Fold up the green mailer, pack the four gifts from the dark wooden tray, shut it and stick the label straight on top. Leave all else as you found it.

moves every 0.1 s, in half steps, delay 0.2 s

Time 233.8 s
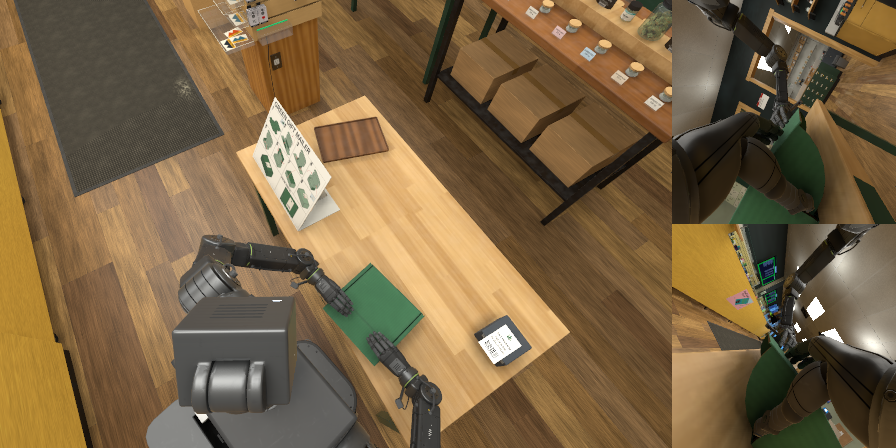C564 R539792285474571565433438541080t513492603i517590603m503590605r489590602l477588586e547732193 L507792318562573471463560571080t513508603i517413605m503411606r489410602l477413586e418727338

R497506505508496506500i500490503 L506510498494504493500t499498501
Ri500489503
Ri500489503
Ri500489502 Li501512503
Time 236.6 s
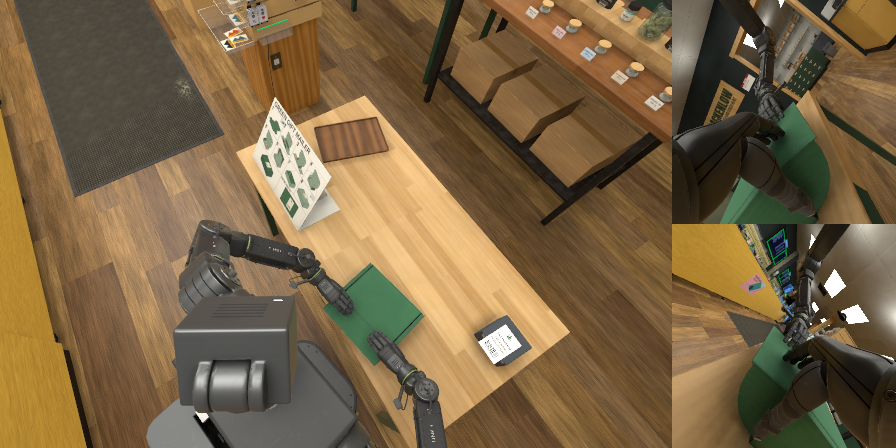C564 R538789283482587547433455558080t512490603i518583606m503590605r489590602l477588586e555724188 L506789318545587479447545571080t513511603i518415605m503411606r489410602l477413586e416719345

hold
L498502501i500507501
R501502498
Ri500493501
Li500508502
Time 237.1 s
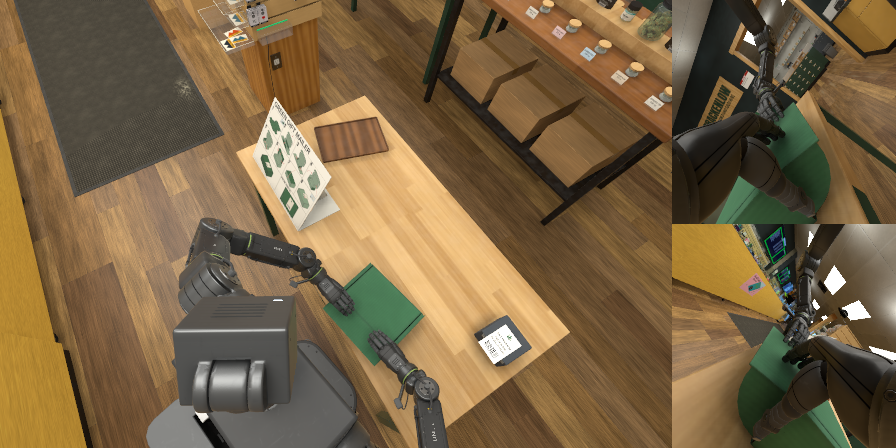C564 R538789283481587545433455559080t513490603i518582606m503590605r489590602l477588586e556724188 L506789318543587478446545571080t513511603i518417606m503411606r489410602l477413586e416718346

Li499509502
Ri499493502 Li499508502
hold
Ri499494501 Li500507501
hold
Ri500496500 Li500506501
Ri500497500
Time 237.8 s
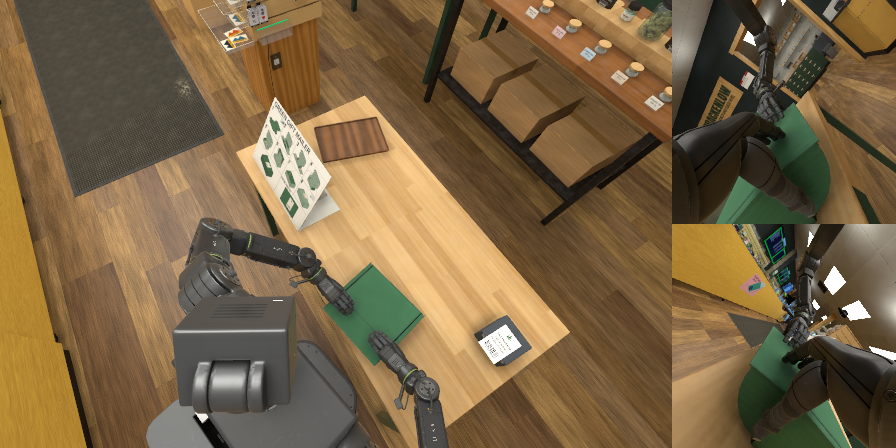C564 R538789283481587545433455559080t513490603i517582607m503590605r489590602l477588586e556724188 L506789318543587477446545571080t513511603i517417606m503411606r489410602l477413586e416718346

Li500506501
R501502498498500501500i500496501 Li500506501
R499500498496500501500 L498502501499500502500
R499500498495500504500 L498500501497500505500
R498498501495500506500i500494501 L498500501495500506500
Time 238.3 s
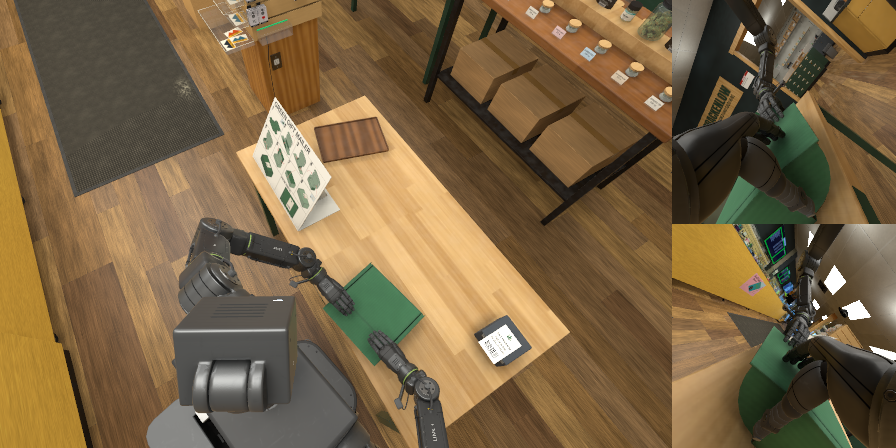C564 R538789283481587545433455560080t513490603i518583606m503590605r489590602l477588586e556724188 L506789318543587477446545571080t513511603i517417606m503411606r489410602l477413586e416718346

R500500500495500506500 L498500501497500505500
Li500506501
R499500498i499495501 L498500499499500502500i500507501
hold
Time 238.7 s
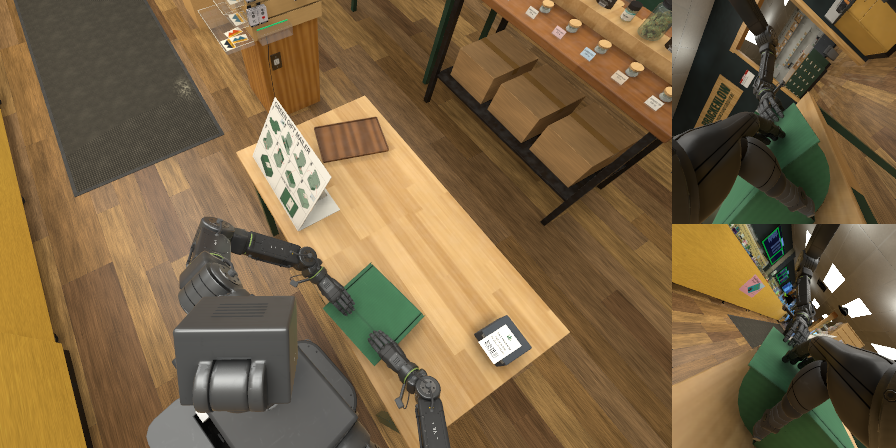C564 R538789283478588542435455561080t513490603i518582606m503590605r489590602l477588586e557723189 L506789318541588475445545570080t513511603i518417606m503411606r489410602l477413586e417718347

Li500507501
hold
hold
Ri500496501
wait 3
Ri500497500
Li499506501
Ri500498500
R498500501501500498500i500497501 L500502500504500499500
R500502500506500492500 L500504500508500493500
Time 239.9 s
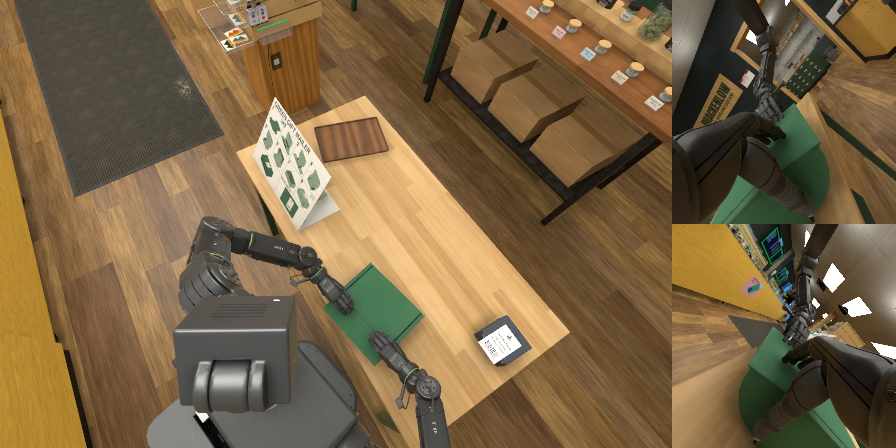C564 R538789283478588542435455561080t513490603i517582606m503590605r489590602l477588586e557723189 L506789318540588475444545570080t513511603i517419606m503411606r489410602l477413586e417718347

R500504500510500484500 L500504500515498487500
R500504500515500481500 L498506501518498484500i500506501
R500506500516500478500i499497500 L501508502520498482500
R500506500516502478500 L501508502521500481500
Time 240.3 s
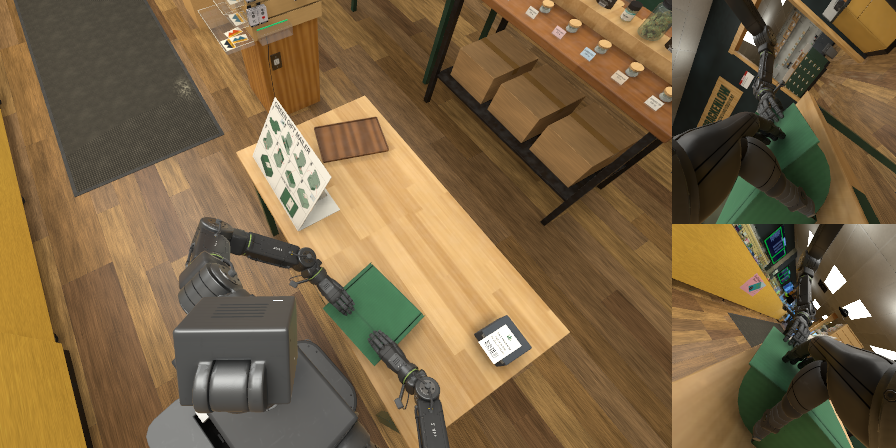C564 R539789283482587545433456559080t513490603i518582606m503590605r489590602l477588586e557723189 L506789318544587479446545571080t513511603i517419606m503411606r489410602l477413586e416718347

R500506500515502479500 L501508502520500483500
Ri500496501
R501504502i500495502
R501504502503500495500i500494502
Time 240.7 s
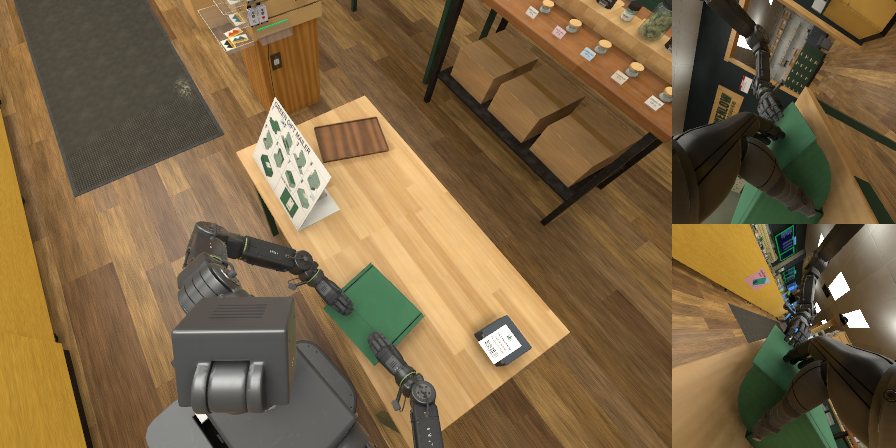C564 R539790283491584553428458556080t513490603i517583605m503590605r489590602l477588586e554724186 L506789318552584487450542576080t513511603i517418606m503411606r489410602l477413586e414719344

Ri501495501 Li501507501
Ri501496500
Ri501497500
Ri501498500
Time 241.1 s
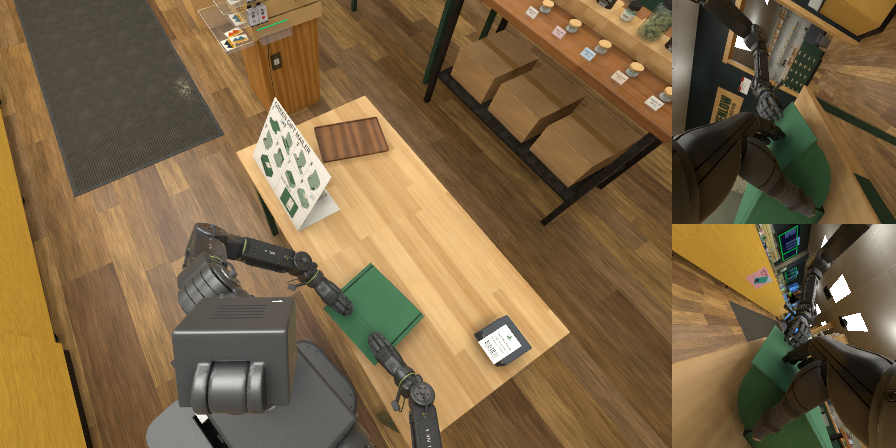C564 R539790283493584555427458555080t513490603i517582606m503590605r489590602l477588586e553724186 L506790318553584489451542576080t513511603i517418606m503411606r489410602l477413586e413720343

Ri500496501 Li501507502
hold
Ri500494502
Ri500495501
hold
Ri501496500 Li501506501
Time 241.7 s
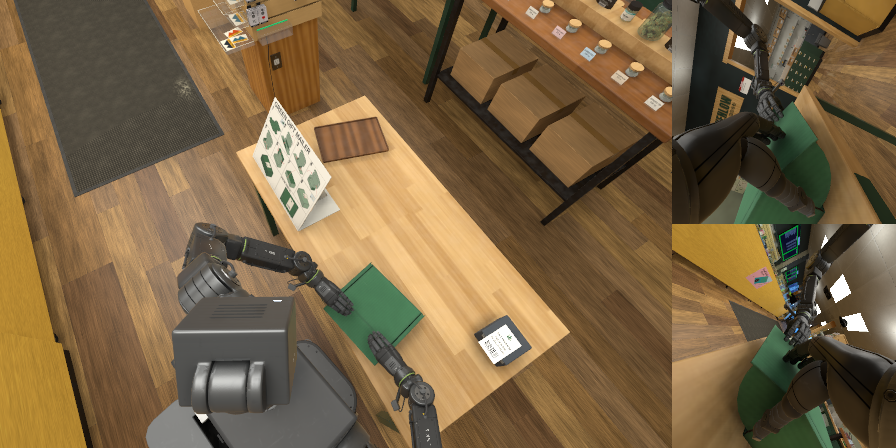C564 R539790283493584555427459555080t513490603i517583606m503590605r489590602l477588586e553725186 L506789319553584489451542576080t513511603i518418606m503411606r489410602l477413586e413719343

Ri501497501
Ri501495501 Li500505501
hold
Ri500496501 L500504500502500499500
Ri500496501
Ri500495501 Li501505501
Ri500496501
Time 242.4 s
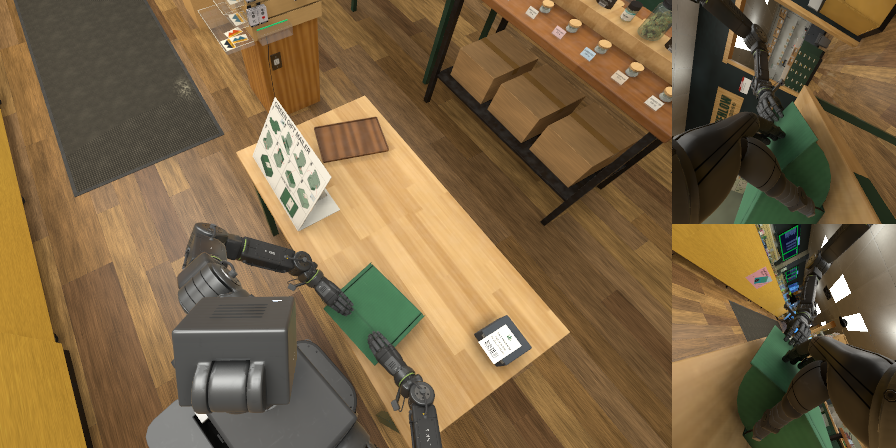C564 R539790283493584555427459555080t513490603i518582606m503590605r489590602l477588586e553725186 L506790319553584489451542576080t513511603i517417606m503411606r489410602l477413586e413720343

hold
Li501504501
hold
Li500504501
hold
Ri501497500
Li500504500
Li501503500
Ri500496501
Ri500494502 Li501505501
Li500506502
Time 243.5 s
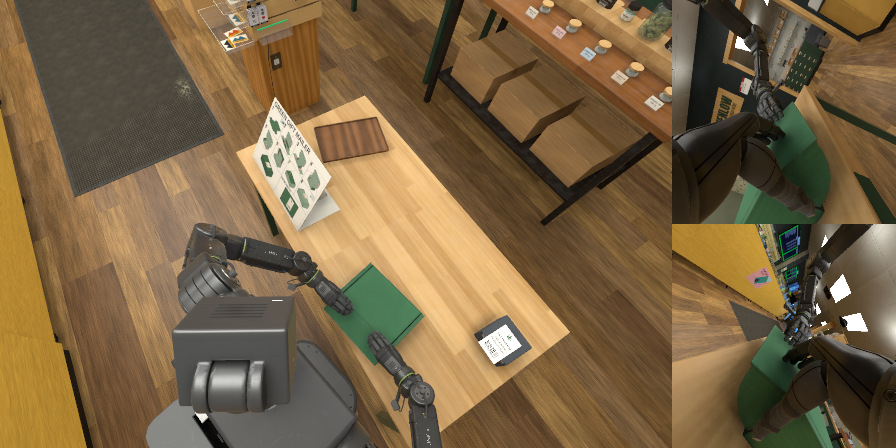C564 R539790283494584555427459555080t513490603i518583605m503590605r489590602l477588586e553725186 L506790319554584489451542577080t513511603i517417605m503411606r489410602l477413586e413720343

Ri500495501 Li500507502
hold
Ri500497500 Li500505501
hold
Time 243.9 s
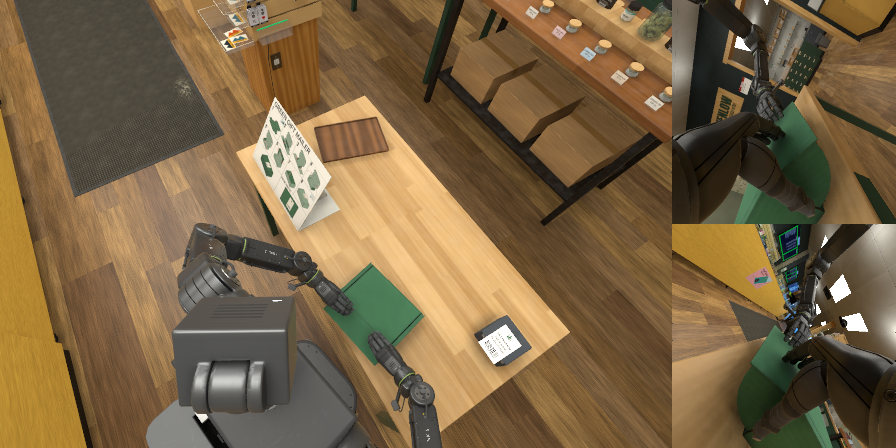C564 R539790283493584555427459555080t513490603i518582606m503590605r489590602l477588586e553724186 L506790319554584489451542577080t513511603i517417606m503411606r489410602l477413586e413720343

hold
Li501504501
Ri500496501
Ri500495501
hold
Ri500494501
hold
Li500504500
Ri501493502 Li500503500
R502502499
hold
Li501504501
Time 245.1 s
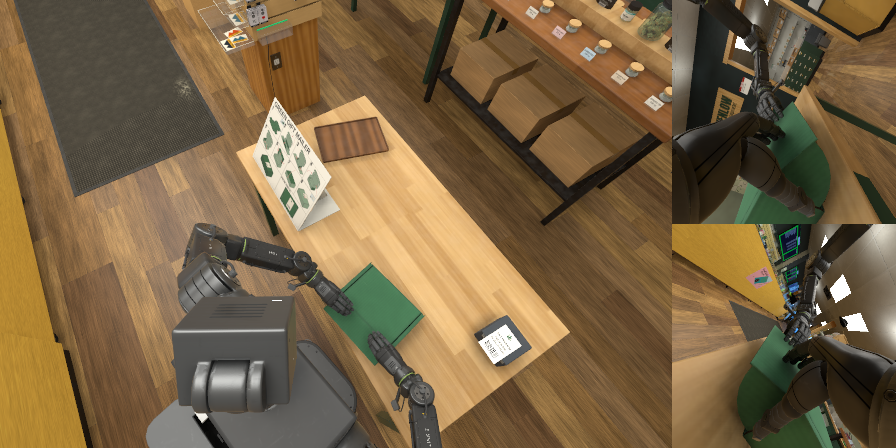C564 R539790283494584555427459555080t513490603i517582606m503590605r489590602l477588586e553725186 L506790319554584489451542577080t513511603i517417605m503411606r489410602l477413586e413720343

Ri500494501 Li501505501
Ri500495501 Li501506502
Ri500496500 Li500507502
hold
Ri500497500 Li500507501
Ri500496501
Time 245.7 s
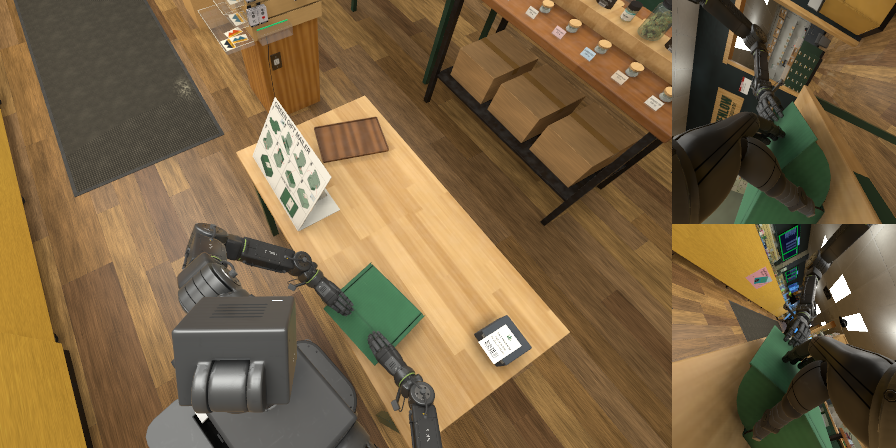C564 R539790283493584555427458555080t513490603i518582606m503590605r489590602l477588586e553724186 L506790319554584489451542577080t513511603i518417606m503411606r489410602l477413586e413720343

hold
Ri500495501
hold
Li500507501
Ri500494501
Ri500493502 Li500507502
R501498496494502495500 L500502500505498503500
R501490489483508486500 L500500500511496507500
R501482481473512479500i500494501e560446490 L499496498514492512500i501506501
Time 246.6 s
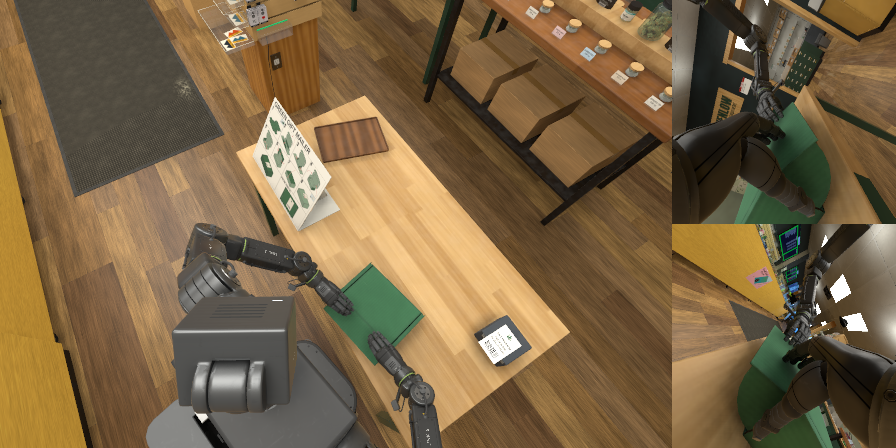C564 R539790283494584555427459555080t513490603i517582606m503590605r489590602l477588586e553725186 L506790319554584489451542577080t513511603i517418606m503411606r489410602l477413586e413720343

R499476475470514476500i500495501e567438492 L499494498517492514500i501506501
R496474478474514476500i500497500e544454493 L499494498519490513500i501504500
R492476486479512479500e511480488 L499494496519492513500
R487478491482512480500i501506499 L497494497517492514500i500503500e537452554
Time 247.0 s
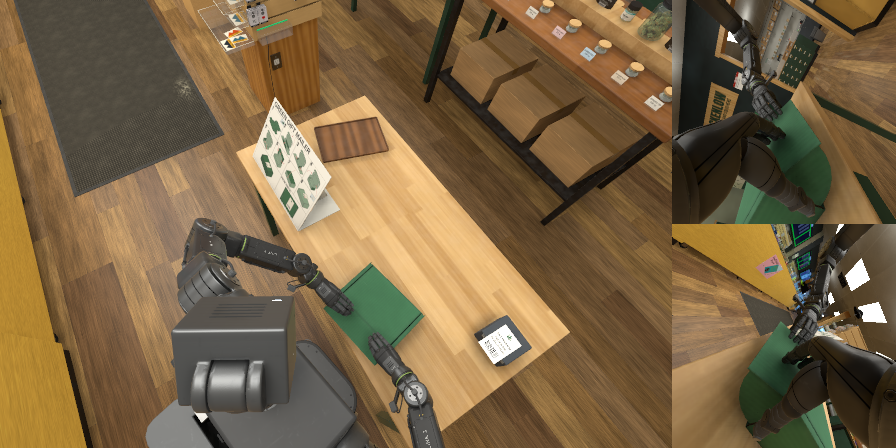C564 R539788281504590544427473562080t513490603i517580607m503590605r489590602l477588586e560718185 L506789319550586495447535577080t513511603i517418606m503411606r489410602l477413586e413717346

R487482491480512481500i501510498 L496492493514494511500e522470533
R486484494480512481500i500509498 L496492493514494512500i500504501e493500498
R466488504477514480500i500505498 L497488490522490518500e466534458
R446492514476514476500 L496486493531484526500i501504501e457554434
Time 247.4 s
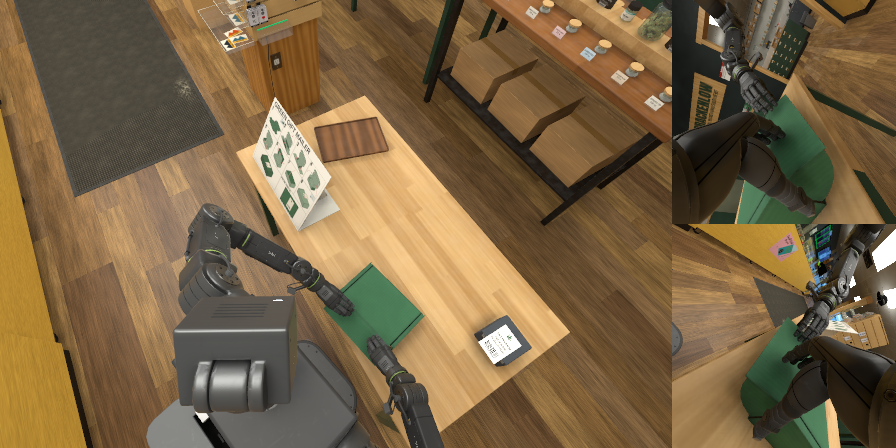C564 R538785278516593533428488569080t513490603i518584606m503590605r489590602l477588586e560717182 L505788318544590505442524578080t513511603i517418605m503411606r489410602l477413586e417711353

R436496523478514475500 L496486501538478528500i501503501
R445504525485512477500e405570531 L496488507533478526500
R461510524491508484500e398560522 L499484511525482520500i502504501
R479514519497506489500e398546510 L503474511514488519500i501505501
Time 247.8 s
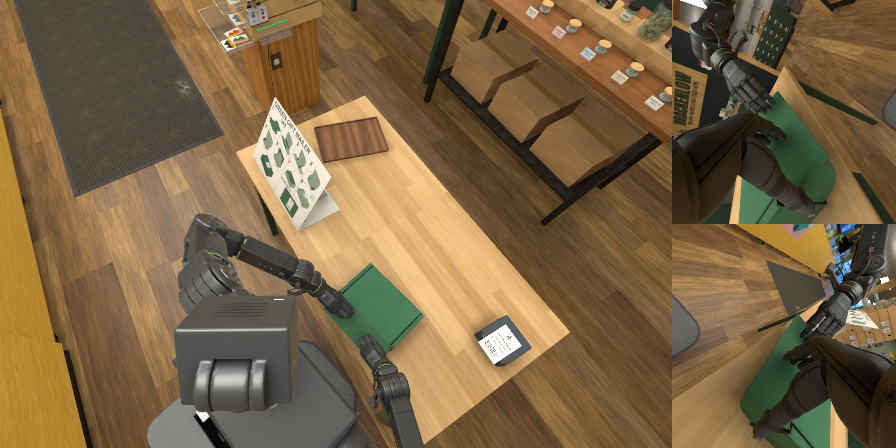C564 R531784279529594520433505574080t513490603i518586605m503590605r489590602l477588586e550726184 L505786316533593517437508577080t513511603i517419606m503411606r489410602l477413586e412716346

R489514512e415532503 L514460512506490519500
Re446518500 L527444515501488523500i500501500
Ri500505498 L553440522495482526500i499492498
R499506498i500504499m501503500 L588454536489470526500i499490498
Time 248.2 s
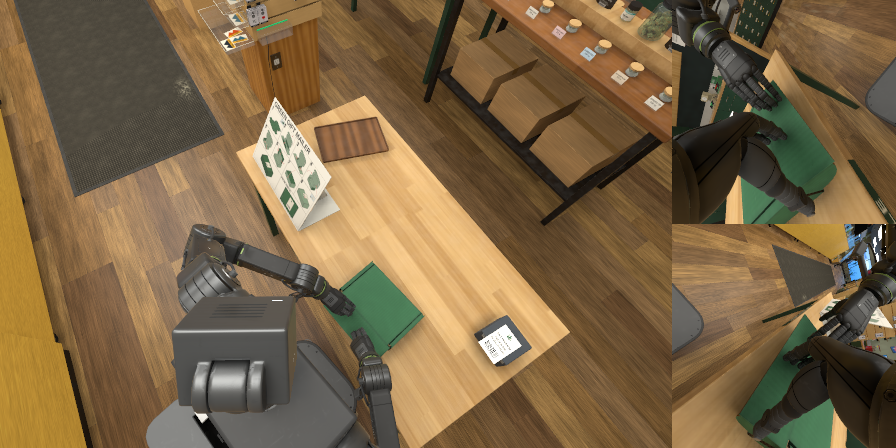C564 R527785283536592515436512576080t513490603i518585605m503588605r489590602l477588586e535734187 L505782318521594528431494572080t513511603i518422607m503411606r489410602l477413586e412720343

L623474548482458524500i499491498e630536501
L648488560479450521500e651534494
Rm502504500 L659496563479448519500e663524486
L661500564479446519500e668510481
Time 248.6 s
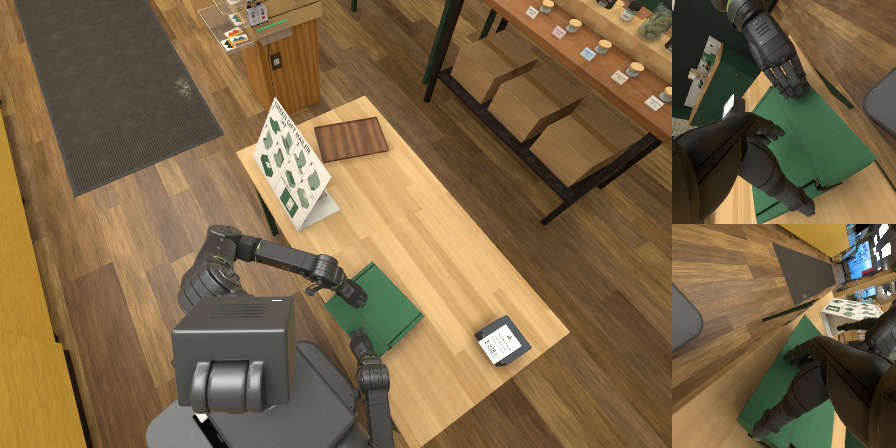C564 R526786283537592515437513577080t513490603i518588605m502588605r489590602l477588586e531735186 L515775323504597526423487562080t513511603i518412605m503411606r489410602l477413586e425724344

Rm502504500 L647506558480450517500
Rm501505500 L614522545485460513500
R498504501501498498500m501505500e484504501 L575540527490472507500
R497504503503498497500e437512500 L534552510495484504500
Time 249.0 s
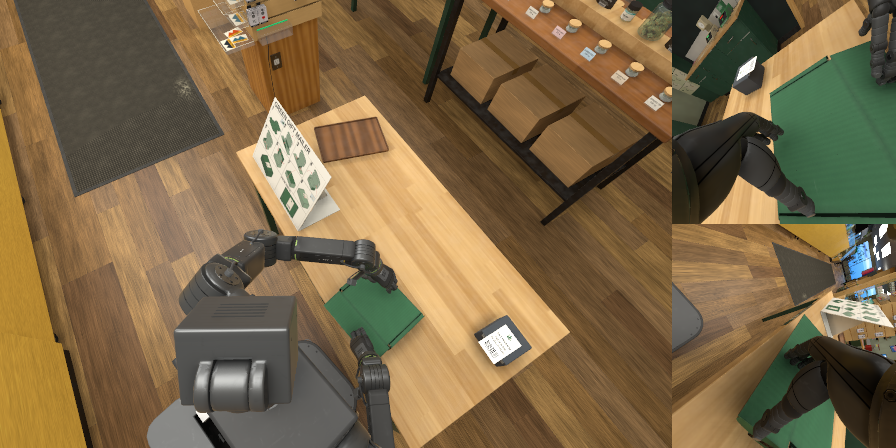C564 R527786283537592515437512577080t513490603i518589604m503588605r489590602l477588586e531735186 L537775332489598514411484542080t513511603i517411604m503411606r489410602l477413586e451726342

R495508506507498494500e368520504 L508550500
R496516501509500489500e303514518 L491538490
R499526496513502481500e300502523 L484522490
R503538495516502476500e344490518 L484510490
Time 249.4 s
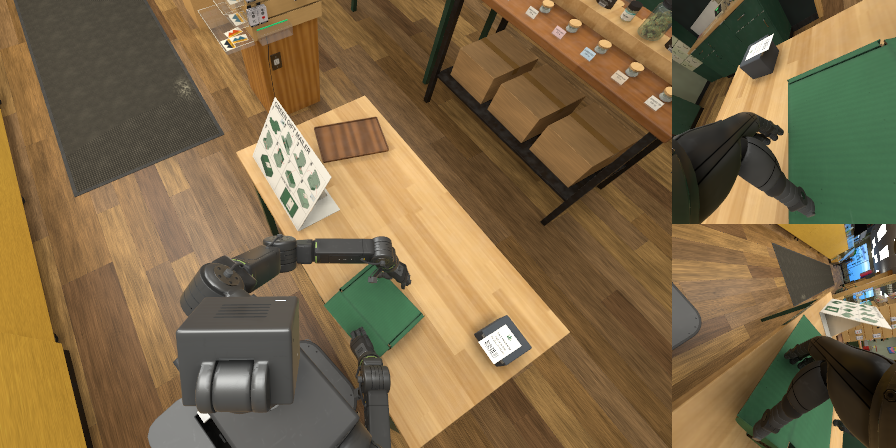C564 R527786283537591518436511576080t513490603i518589604m504590606r489590602l477588586e523736186 L549782336482598505406481529080t512511603i517411604m503411606r489410602l477413586e462726338

R506544498519502471500m500503499e408488507 L488504493
R511548503520500471500e456490499 L491504492i502501500
R515546508522500470500 L491504492
R518540511524500470500 L491502490i503503501
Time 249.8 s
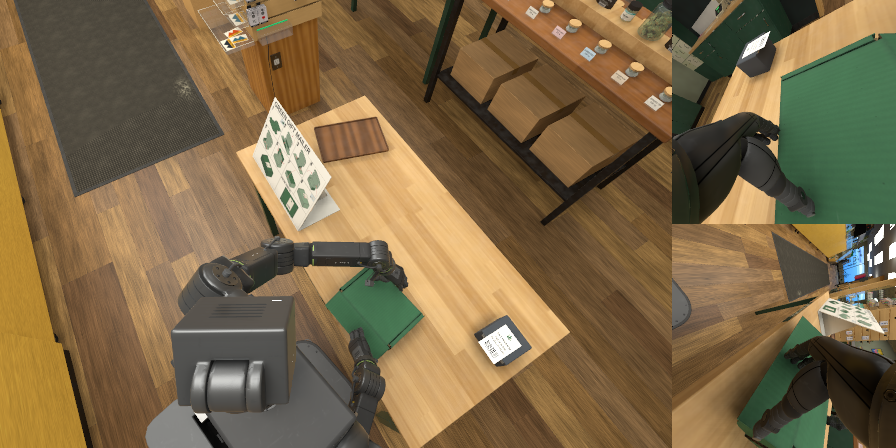C564 R527790284546585526438510577080t513490603i518589604m503591605r489590602l477588586e498736188 L547784335483598505406482529080t512511603i516409603m503411606r489410602l477413586e461728337

R520534517522502470500m502499501 Li503504502
R525528520517502474500m501498501r501500500e500508515 L489504493
R528520523513502479500m500497501e499510523 Li507505502
R528514525509502483500r500499501 L492504494i508506503
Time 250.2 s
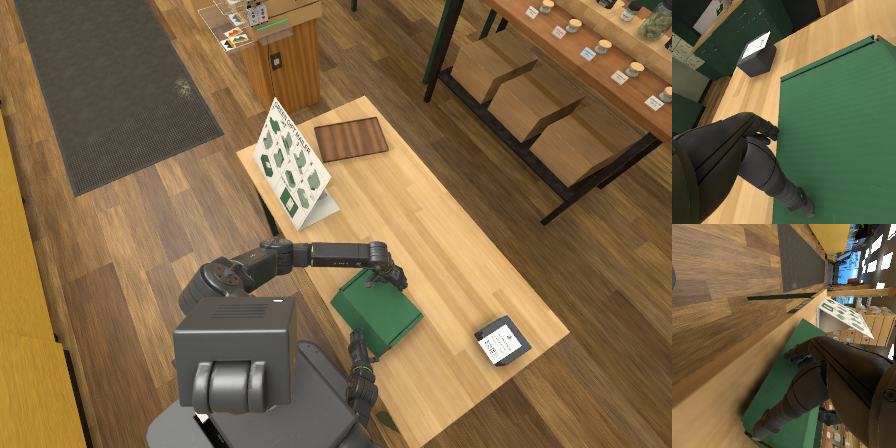C564 R529795285557573537439508579080t513490603i518589604m504593604r489591602l477588586e497735186 L547784334483598505406482528080t512511603i513408603m503411606r489410602l477413586e460728337

R528510523509504487500m499497501r498497502 Li508508503
R522506516m499498500r498496502 Li508509504
Li509510504
R511502507499504496500r497495502 Li509511504
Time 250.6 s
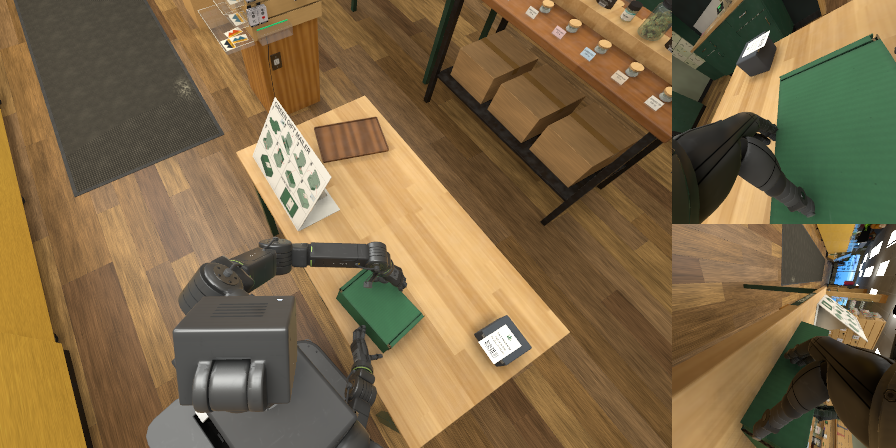C564 R532797288563564543439508579080t513490603i518589604m504591605r492593601l477588586e499736188 L546785334483598505405482527080t512511603i514406602m503411606r489410602l477413586e459728337

Rr495495503 Li508512504
Rr494494503 Li508512504
Rr494493503 Li508512504
Rr493493503 Li509512504
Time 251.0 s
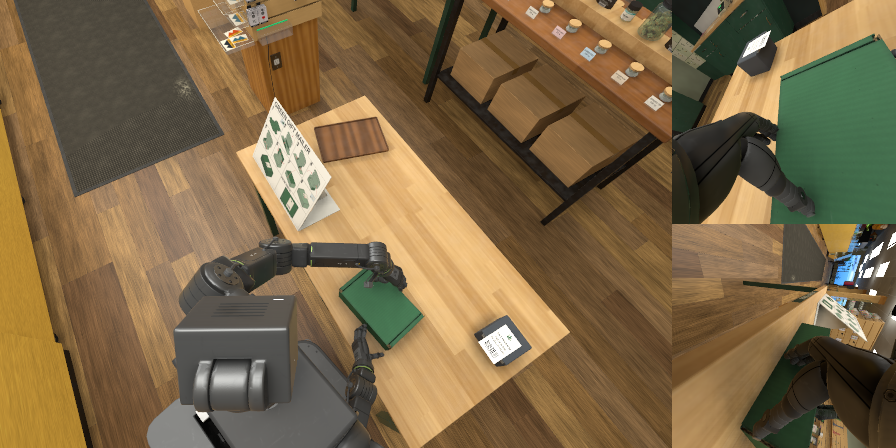C564 R533798289565563543439508579080t513490603i518589604m504589605r494593601l477588586e499737188 L546784334483598505405482527080t512511603i515408603m503411606r489410602l477413586e459728337

Rr495492502 Li509513504
Rr494492502
Rr494492502 Li509514504
Rr494492503 Li509514504
Rr493491503 Li509515504
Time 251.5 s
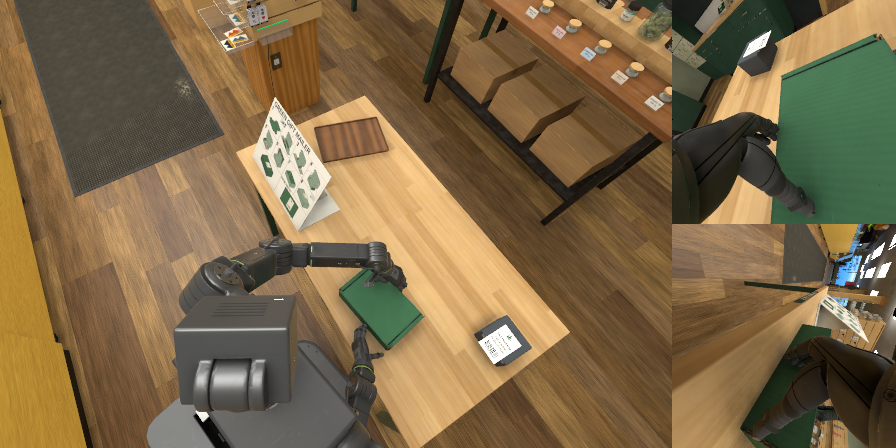C564 R533798289565563543439509579080t513490603i518589604m504589605r493592601l477588586e499737189 L547784334483598505405483527080t512511603i517409603m503411606r489410602l477413586e459728337

hold
Li508515504
Rr492491503 Li508516504
Rr492490502
hold
Rr492490502
Rr491490503
Rr491490503
hold
Rr490489503
R512496507
Rr490489503
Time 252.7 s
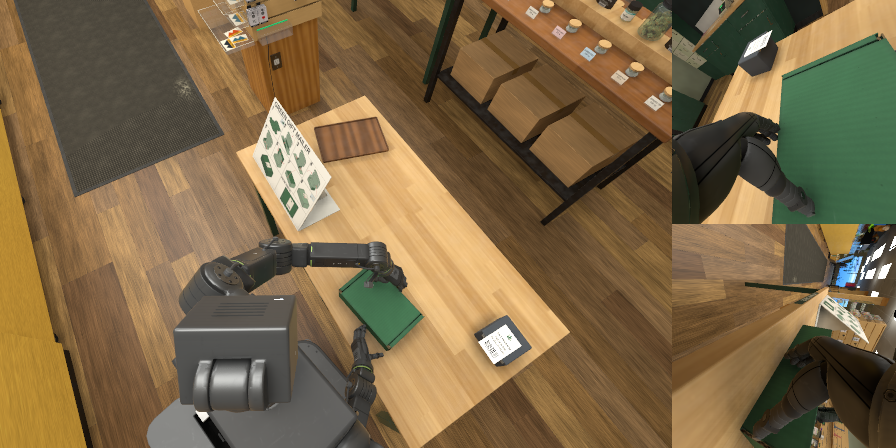C564 R532798289564563543438509578080t513490603i518589604m503589605r491591602l477588586e499737188 L547784334483598505405483526080t513511603i518409603m503411606r489410602l477413586e459728337

Rr490489503
hold
Rr489489503
hold
Rr489488503
hold
hold
Rr489489502
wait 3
R504494501t500503501i500497501m500496500r495493501l500497501 L499500498t500492502i504512504m500503500r500503500l500503502
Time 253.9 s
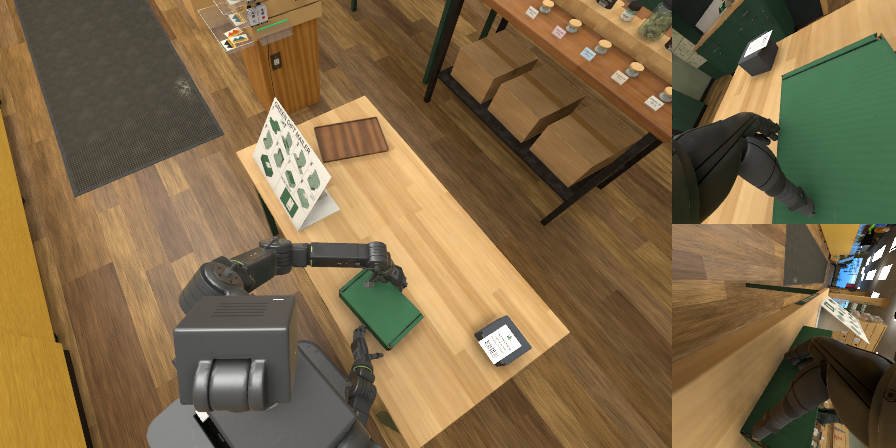C564 R532798289564563543438510578080t513489603i518589604m503589605r490589603l477588586e499737188 L547784334483598505405483526080t513511603i518409603m503411606r489410602l477413586e459728337

R496492493t500508501i500492501m500491500r498491500l500493504e471494502 L506496505t500490502i501507503m500505500r500505500l500504502
R489488485t500511501i500487501m500488500r499489499l500490505e461490497 L514492511t500491501i500506502l500504502
R483482478t499512500i500488500m500488500r499490499l500489504e457484488 L517484514i500499500m500504500r500504500l500503502
R480456468t499511500i500489500m500488500r501489500l500489502 L514472512t500497500m500504500r500504500
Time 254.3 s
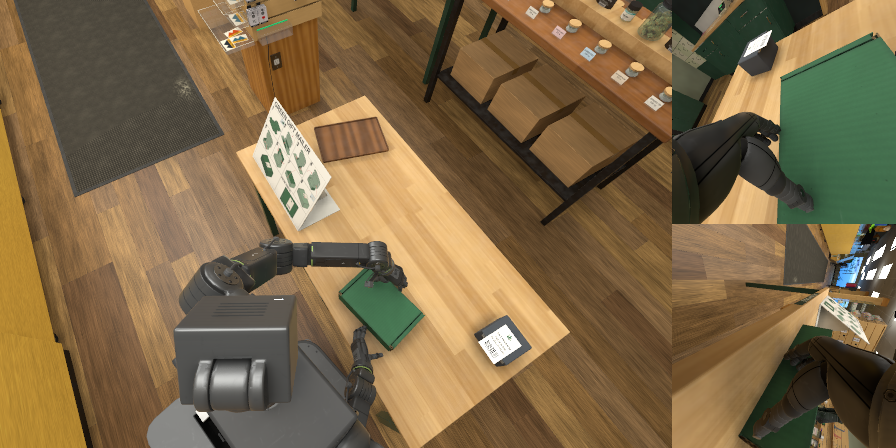C564 R532798288565563543439510578080t513492604i518586605m503586605r490585603l477584588e498736188 L547784335483598505405482527080t513505605i518412605m503413606r489413603l477416588e460728337

R485426463t500512500i500489500m500488500r501487500l500489501 L509458510t500496500m500504500r500504500l500502501
R494404458505504503500t500513500i500488500m500488500r500488500l500489500 L503450503499502498500t500496500m500504500r500504500l500505502
R510396455508506506500t500512500i500489500m500488500r500488500l500490500e479460446 L496446501501502496500t500496500m500504500r500504500l500505502
R536402460519514513500t500510500i500495500m500495500r500495500l500496500e506468444 L489450499500502492500t500496500m500505500r500504500
